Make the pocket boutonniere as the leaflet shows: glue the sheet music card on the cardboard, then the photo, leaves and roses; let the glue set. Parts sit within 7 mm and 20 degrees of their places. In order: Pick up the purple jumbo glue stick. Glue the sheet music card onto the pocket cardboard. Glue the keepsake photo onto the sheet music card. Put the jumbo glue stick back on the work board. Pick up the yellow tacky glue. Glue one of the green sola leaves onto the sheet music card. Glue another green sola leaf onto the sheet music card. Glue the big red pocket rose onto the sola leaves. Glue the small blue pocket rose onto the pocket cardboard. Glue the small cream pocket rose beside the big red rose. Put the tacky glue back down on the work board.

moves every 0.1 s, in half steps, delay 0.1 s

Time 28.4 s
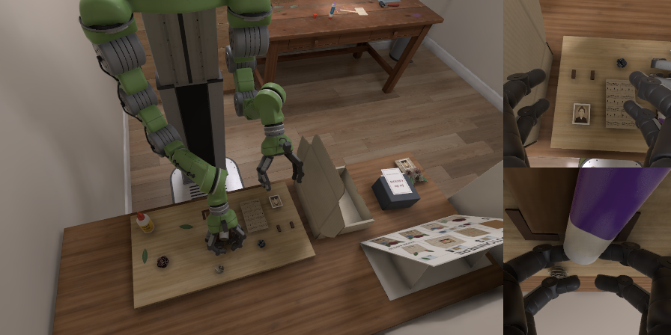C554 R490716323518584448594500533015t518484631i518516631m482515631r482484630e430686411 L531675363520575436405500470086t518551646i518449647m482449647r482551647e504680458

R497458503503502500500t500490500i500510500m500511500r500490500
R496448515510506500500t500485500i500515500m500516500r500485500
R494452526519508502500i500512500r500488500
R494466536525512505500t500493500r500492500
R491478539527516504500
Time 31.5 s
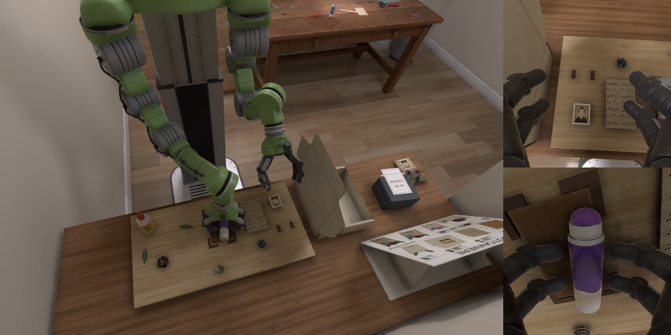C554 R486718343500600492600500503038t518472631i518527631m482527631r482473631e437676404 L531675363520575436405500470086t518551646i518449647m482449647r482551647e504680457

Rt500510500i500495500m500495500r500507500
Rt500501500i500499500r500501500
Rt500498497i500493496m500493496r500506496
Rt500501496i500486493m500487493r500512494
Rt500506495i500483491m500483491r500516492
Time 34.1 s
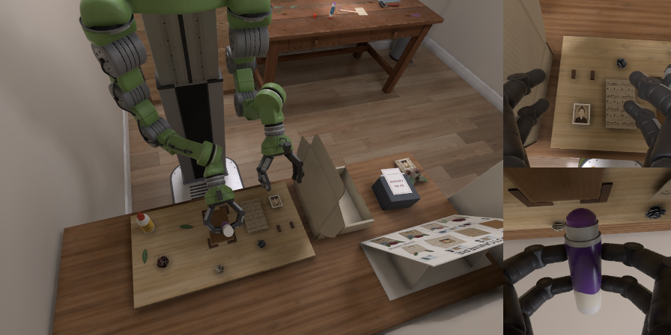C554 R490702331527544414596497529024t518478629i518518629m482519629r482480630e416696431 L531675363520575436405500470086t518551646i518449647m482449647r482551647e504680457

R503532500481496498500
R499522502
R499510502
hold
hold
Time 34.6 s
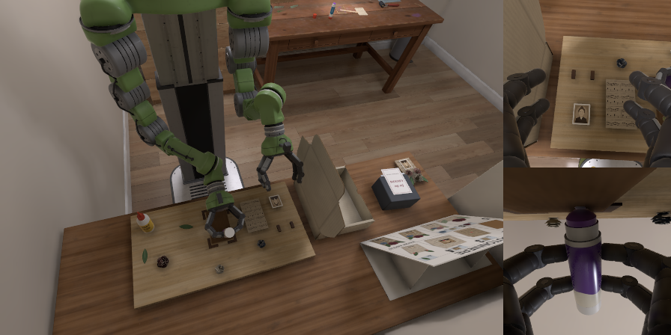C554 R491707330530528409595500532024t518478629i518518630m482519630r482480630e412699434 L531675363520575436405500470086t518551646i518449647m482449647r482551647e504680457

R491500524
R486500546
R482500557
R482502557
R483502559
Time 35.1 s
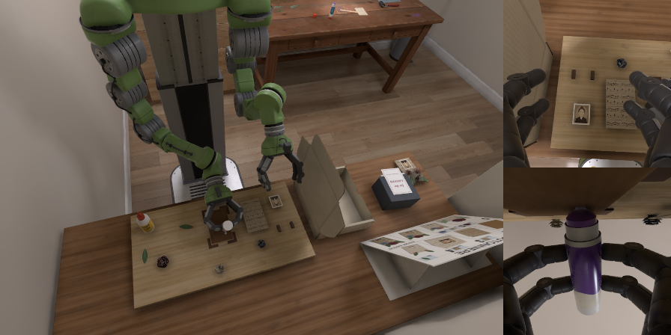C554 R489707337530528409595500532024t518478629i518518630m482519630r482480630e407699437 L531675363520575436405500470086t518551646i518449647m482449647r482551647e504680457

R481502555
R470502537
R459502518
R457502496
R462502477
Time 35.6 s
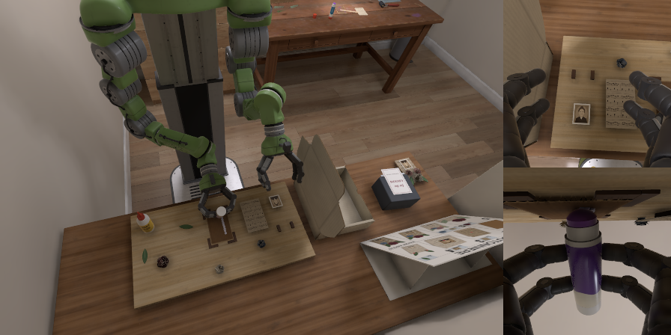C554 R483707347531528409595500532024t518478629i518518630m482519630r482480630e397698443 L531675363520575436405500470086t518551646i518449647m482449647r482551647e504680457

R482502459t500506498
R500502449 L494506501502500501500
R513502443 L473536501506502505500
R515502443 L451568504512504510500
R514500445 L437586505516506513500
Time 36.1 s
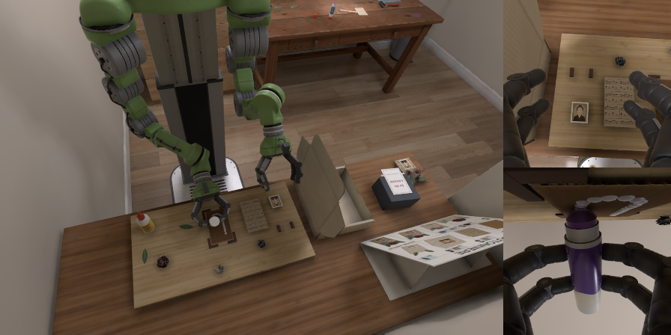C554 R480707337530528409595500532024t518478629i518518629m482519630r482480630e401698442 L529678363519576438405499470086t518551646i518449647m482449647r482551647e504681458

R513496449 L431588506514508514500
R505474468 L432588504514508514500
R494452495 L437582505514506514500
R465442523503502500500 L459552506510504510500
R438454545504504501500
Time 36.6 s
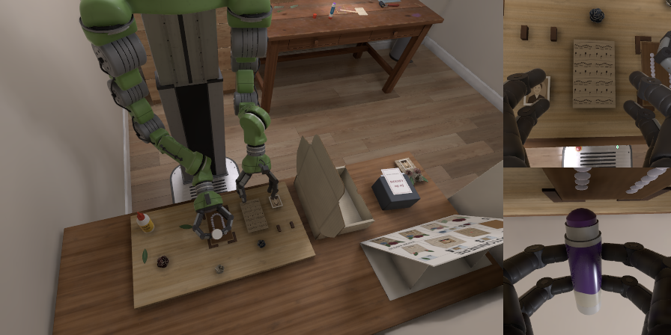C554 R482702327530528409595500532024t518478629i518518630m482519630r482480630e407698437 L512700364507585448404492474086t518551646i518449647m482449647r482551647e502686464

R422462555506504502500 L496500505
R418466557506504502500
R416468556506504502500
R416470556506504502500
R417470554506504502500
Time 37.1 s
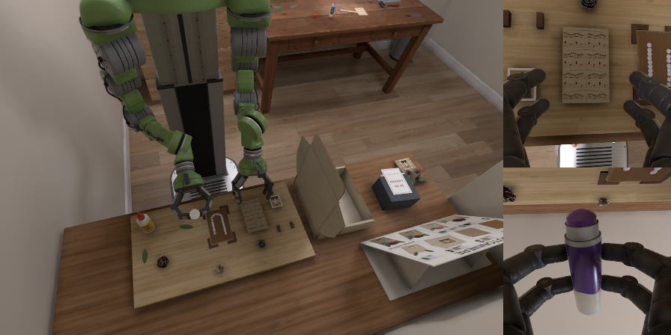C554 R463693340527533410596500529024t518478629i518518630m482519630r482480630e395695450 L510703365504586449404490475086t518551646i518449647m482449647r482551647e502686464

R424472552506506502500e454464566
R451480535
R480490515
hold
hold
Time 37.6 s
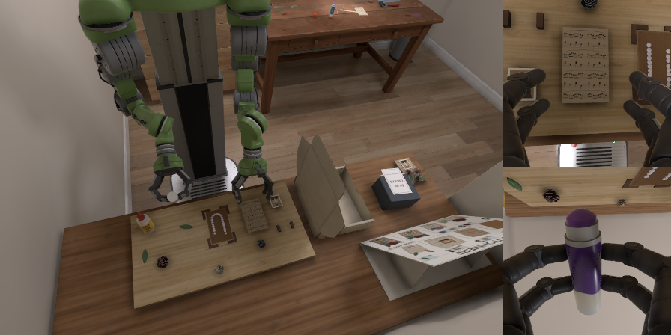C554 R448687351525537411596500526024t518478629i518518630m482519630r482480630e386688462 L510703365504586449404490475086t518551646i518449647m482449647r482551647e502685464

hold
hold
L503508490514500501500
L503518477527500501500
L504522470534500502500
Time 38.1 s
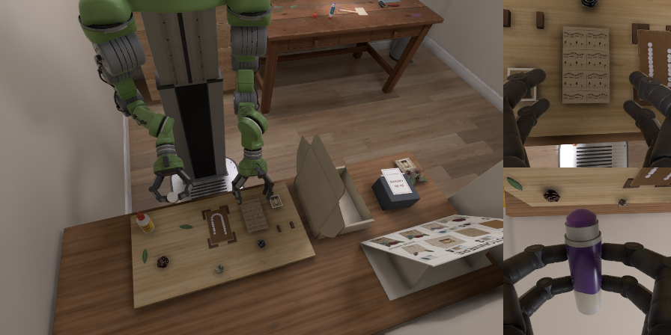C554 R448687350524537410597500526024t518478629i518518630m482519630r482480630e386688462 L510704364504588452404491475086t518551646i518449647m482449647r482551647e502685462

L503522471536500503500
L504522473536500503500
L503522474534500502500
L503522474534500502500
L502524476533500504500
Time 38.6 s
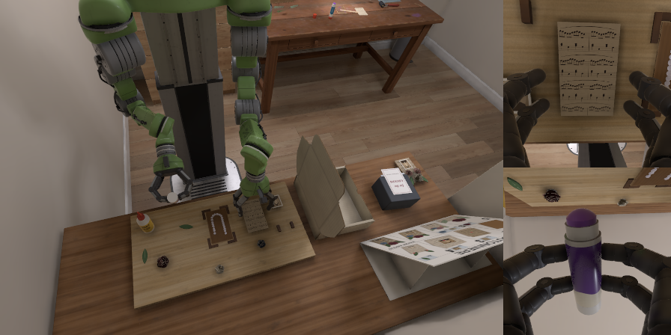C554 R448688350524537410597500526024t518478629i518518630m482519630r482480630e386688462 L511710357502598482404497473086t518551646i518449647m482449647r482551647e504677440

L502528481524500502500
L502530491513500500500
L500520500504500501500
Rt500505498m500486492
hold
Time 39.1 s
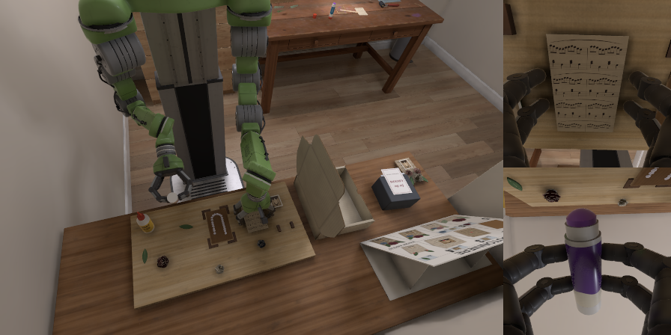C554 R448688350524537410597500526024t518478629i518518630m482519630r482480630e386688462 L512716353500600500404500473086t518551646i518449647m482449647r482551647e505672428

hold
L500504503t500496500i500503500m500503500r500497500
L500502503t500493500i500508500m500508500r500495500
Lt500494500i500510500m500510500
Lt500498500i500505500m500505500r500495500
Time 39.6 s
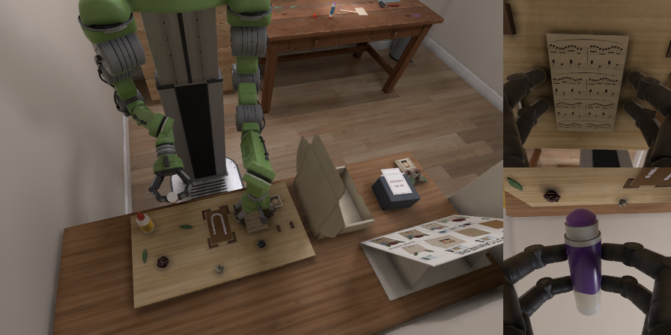C554 R448688350524537410597500526024t518478629i518518630m482519629r482480629e386688462 L512716353500600500404500473081t518547646i518450647m482450647r482550646e505672428

Li500505500m500505500r500495500
L499502504t500499500i500504500m500504500r500495500
Lr500495500
Lt500496500r500495500
Lt500498500i500504500m500504500
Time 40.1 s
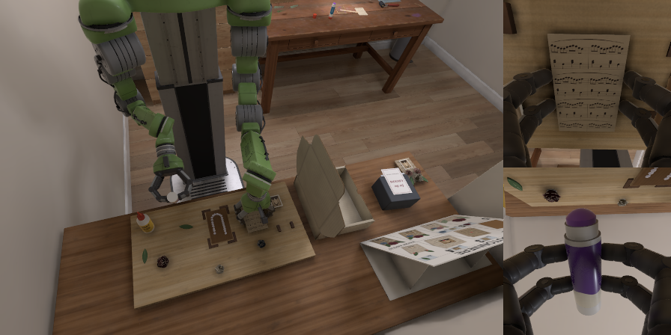C554 R448688350524537410597500526024t518478629i518518630m482519629r482480629e386688462 L512716354500600500404500473071t518544646i518456646m482457646r482544646e505672428

L499498502
L492484501
L480470496
R499498502 L452474487
Rm500487494r500516491 L425490478
L411500474
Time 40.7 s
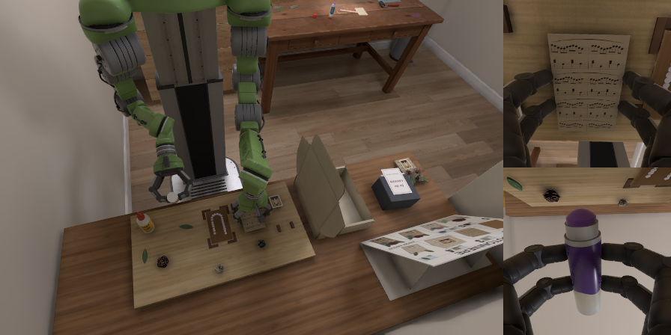C554 R448688350524537410597500526024t518478629i518518630m482519629r482480629e386688462 L507712352500600500404500473070t518544647i518457646m482457647r482544646e504669427

L409500472
L409500472
L415500475
L446500484
L478498495
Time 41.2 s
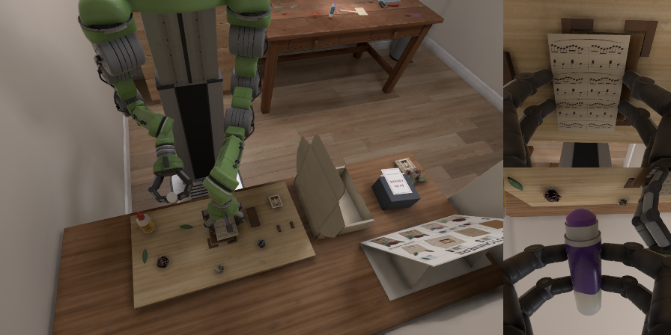C554 R448688350524537410597500526024t518478629i518518630m482519629r482480629e386688462 L484713345501600501404501473070t518544647i518457647m482457647r482544646e495668418

hold
hold
hold
hold
L502500504
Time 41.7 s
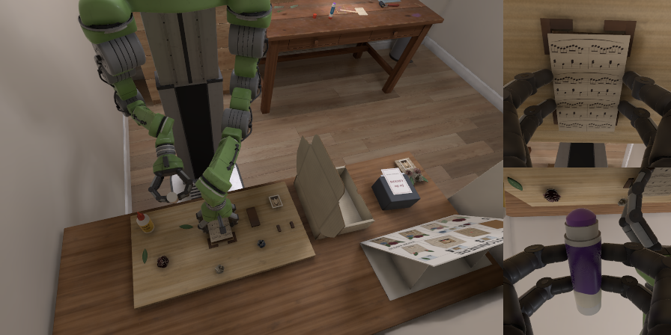C554 R448688350524537410597500526024t518478629i518518630m482519629r482480629e386688462 L481713344500600500404500473070t518544647i518457647m482457647r482544646e494668418

hold
hold
hold
L502506501
L503512500
L504516501500502500500
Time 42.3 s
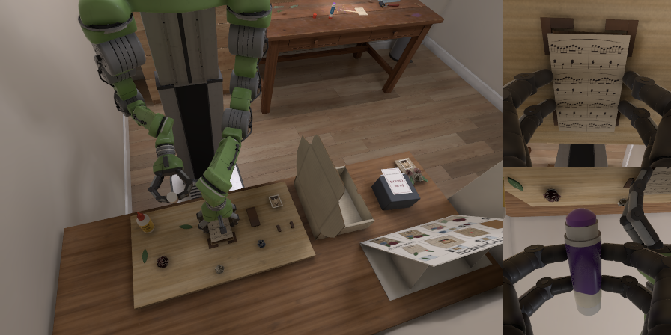C554 R448688350524537410597500526024t518478629i518518630m482519629r482480629e386688462 L482714344500600500404500472070t518544647i518457647m482457647r482544646e494669418

L502512501
L500508503
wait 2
Li500502500m500502500r500498500
Lt500499500i500501500m500501500r500499500
Lt500501500i500499500m500499500r500501500
Lt500502500i500498500m500498500r500501500
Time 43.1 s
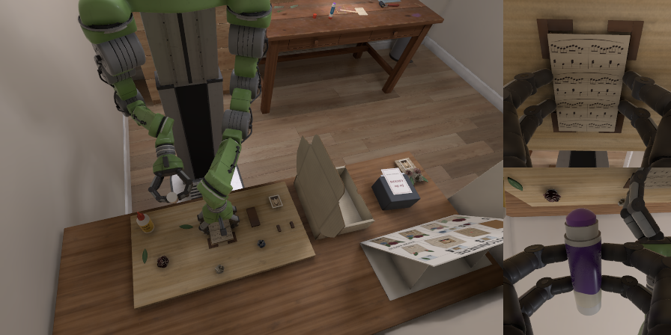C554 R448688350524537410597500526024t518478629i518518630m482519629r482480629e386688462 L482716344500600500404500473071t518544647i518457647m482457647r482544646e494670418

Lt500503500i500498500m500498500r500502500
Lt500503500i500497500m500497500r500503500
Lt500505500i500494500m500494500r500505500
Lt500503500i500495500
Lt500502500
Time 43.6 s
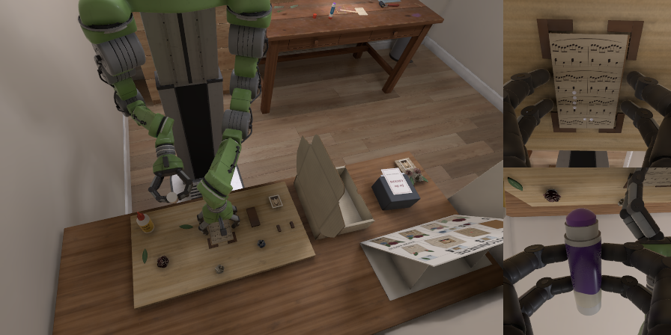C554 R448688350524537410597500526024t518478629i518518630m482519629r482480629e386688462 L482716344500600500404500473081t518549647i518452647m482452647r482548646e494670418

hold
L503496503
L512478510496500499500
L525462520491500498500
L550464540484500495500
L571478558478500492500
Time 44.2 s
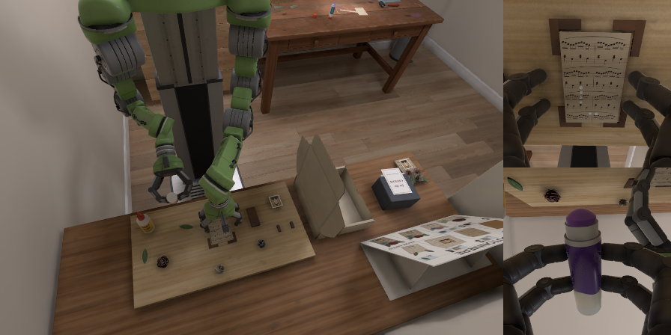C554 R448688350524537410597500526024t518478629i518518630m482519629r482480629e386688462 L484712345500600497404500473083t518550647i518450647m482450647r482550646e496670421

L585488569476498491500
R507500503 L588490569475498490500
R538514495498498499500 L587490568475500490500
R574526485494496498500 L585492567475500490500
R593534480491496498500 L586492565475500490500
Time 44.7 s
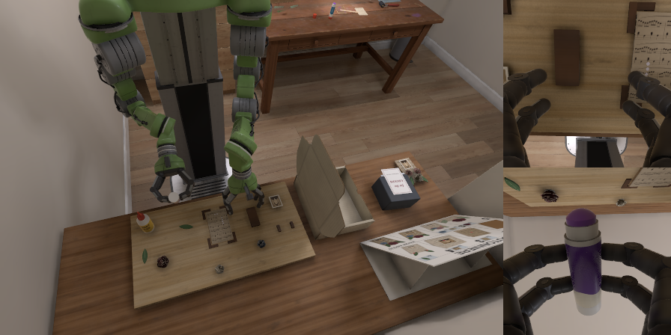C554 R451689350525537410596500527024t518478629i518518630m482519629r482480629e387689460 L505708361507597475404500473083t518550647i518450647m482450647r482550646e502679447

R598534481493496499500 L588492566474500491500
R598534484494496498500 L588492566474500491500
R594534486493496497500 L579492564476498491500
R583538487494496498500 L550494543485498493500
R566540489496496499500 L519498518
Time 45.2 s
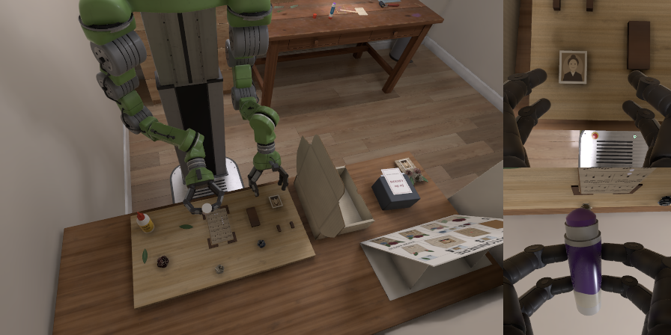C554 R476698345528530409596500529024t518478629i518518630m482519629r482480629e397696445 L527705377514587453404501473083t518550647i518450647m482450647r482550646e500684473

R536542493498496499500
R513538497
R499524502
R497508503
hold
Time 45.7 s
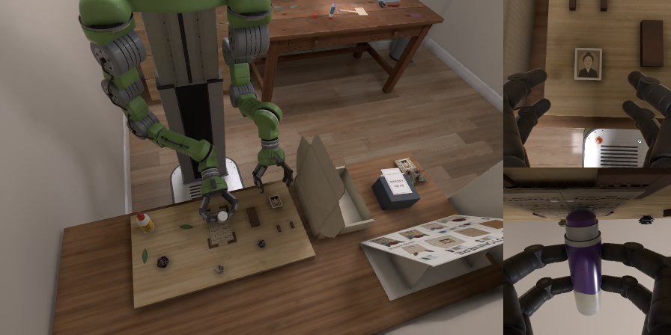C554 R485706343530527409595500531024t518478629i518518630m482519629r482480629e402698441 L529705378515586451404501472083t518550647i518450647m482450647r482550646e499684475

hold
hold
hold
L498498499
hold
hold
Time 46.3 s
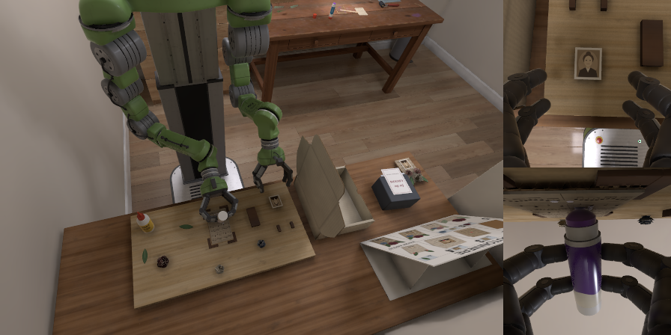C554 R485706343530528409595500532024t518478629i518518630m482519629r482480629e402698441 L529705379515586451404501472083t518550647i518450647m482450647r482550646e499684475

hold
Lt500502500i500499500m500499500r500502500
Lt500507501i500493501m500493501r500507501
Rt500505499i500487493 Lt500514501i500484501m500484501r500516501
Lt500518501i500479500m500479500r500520500
Lt500515499i500483499m500483499r500517499
Lt500509499
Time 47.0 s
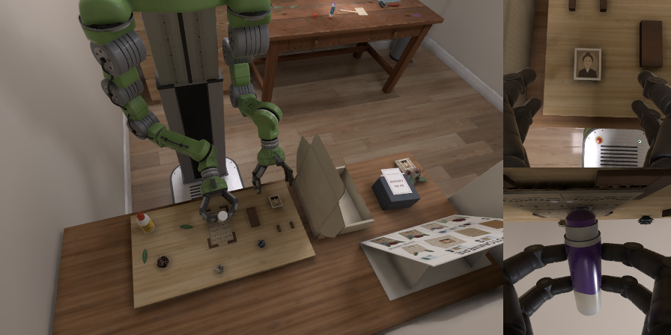C554 R485706343531528409595500532024t518478630i518518630m482519629r482480629e401698441 L529705378515586451404501472113t518564648i518435648m482435648r482565648e499684475

Lt500505499
hold
hold
R493502512 L500502497504500501500t500490500i500506500m500506500r500494500
R490502525 L501506493510500503500t500487500i500511500m500511500r500488500
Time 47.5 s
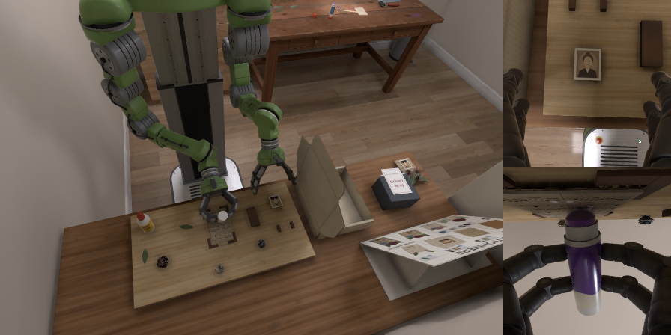C554 R485706343530528409595500532024t518477630i518518630m482519629r482480629e402698441 L529705378515586451404501472126t518574647i518426647m482426647r482574646e499684475

R487502528 L502506488512500504500t500489500i500512500m500511500r500488500
R484502526 L503506490512500504500t500493500i500511500m500511500r500489500
R477504512 L502506491513500503500t500494500i500511500m500511500r500489500
R474502500 L502506491513500503500i500511500m500511500r500488500
R480502486 L500504490512500504500t500495500i500511500m500511500r500489500
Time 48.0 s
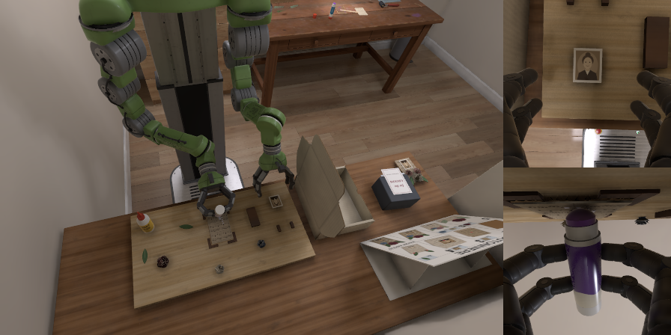C554 R482706348531528409595500532024t518478630i518518630m482519629r482480629e397697443 L530707376513591460404501472100t518558647i518443647m482442647r482557647e501683467

R489502478 L502506491513500506500t500494500i500511498m500511499r500488497
R500502472 L503506490515500504500t500492499i500511493m500511494r500488492
R504498473499500502500 L502508488513500503500t500492500i500512488m500512489r500487487
R501472480495498509500 L502508488513500503500t500491497i500511486m500512485r500490487
R494446485491494521500 L503506490512500504500t500491494i500504493m500504493r500496493
